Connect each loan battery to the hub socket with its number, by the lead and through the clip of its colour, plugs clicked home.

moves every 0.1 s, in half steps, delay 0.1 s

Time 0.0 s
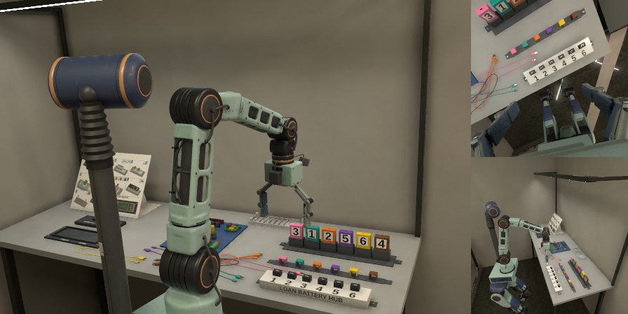C515 R527633570500600500578500437138e476536505

hold
B500502500
B500506500
B500512500
B501518500
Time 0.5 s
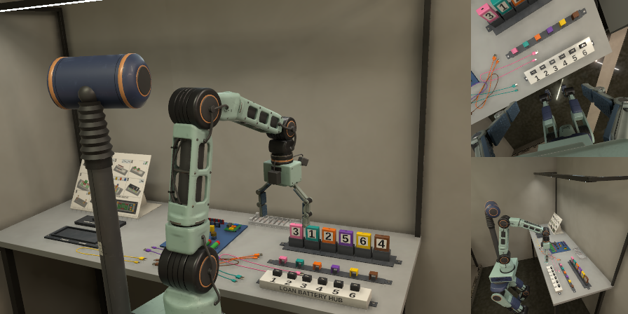C515 R525633571500600500578500437138e474536506

B501524500
B501528500
B501532500
B501534500
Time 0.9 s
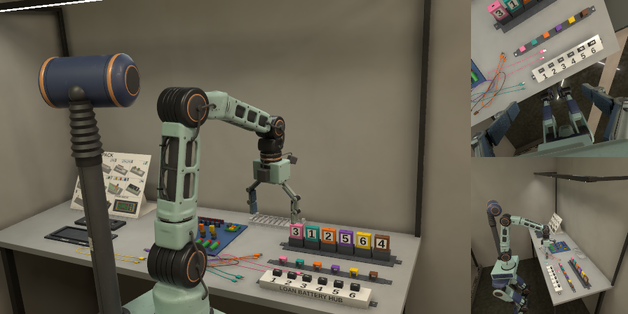C515 R516633579500600500578500437138e465536514

B501535500
B501534501
B501532501
B501530500
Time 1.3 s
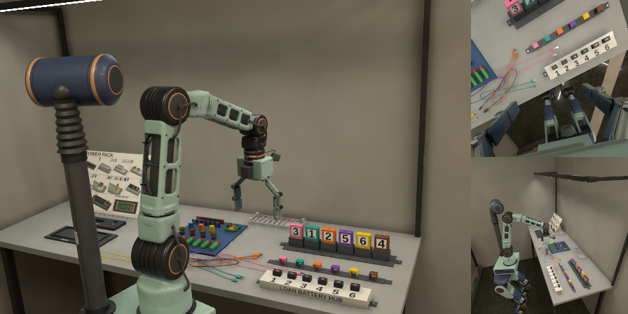C515 R504633589500600500578500437138e453536524

B501527500
B501524500
B500518500
B500512500
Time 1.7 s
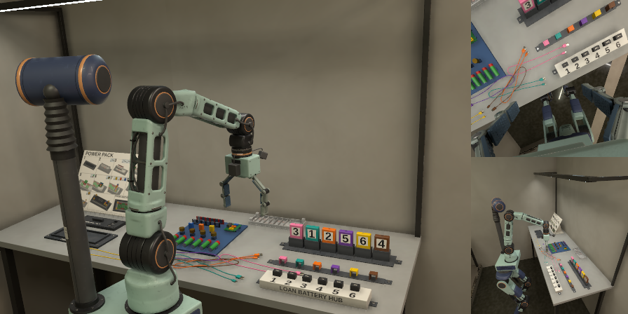C515 R496633596500600500578500437138e445536531

B500506500
hold
hold
hold
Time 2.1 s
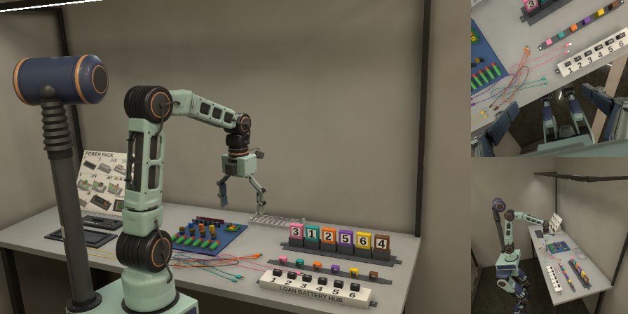C515 R495633597500600500578500437138e444536532

hold
R499500502500500500460
R489506506499500502460
R475512513499500502460
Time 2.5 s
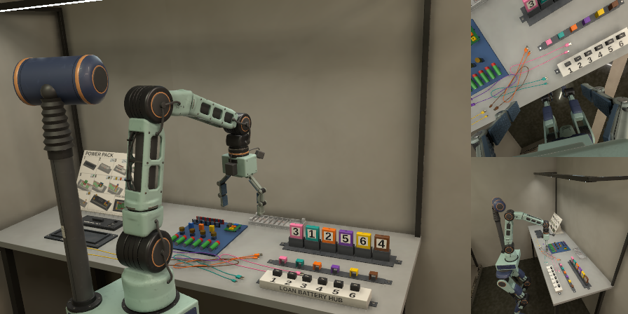C515 R495633598499600500578500437128e444536532

R454524526497500503460
R432534539495502506460
R418542548493502505460
R416542551493502505460
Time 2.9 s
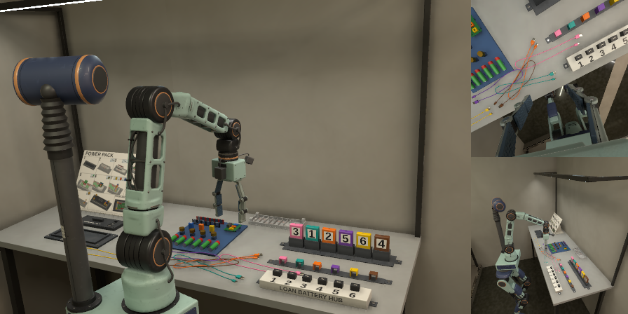C515 R481640605497600496577500436072e444537537

R412544548493502508460
R414544550495502509460
R409546553493502508469
R406548553493500508500
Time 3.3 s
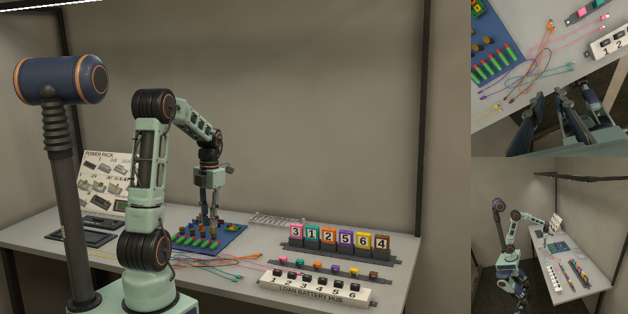C515 R461650616492599490576500435014e444541549

R411548550495500506500
R418550545495502506500
R430558540495502506500
R441568534496502507500
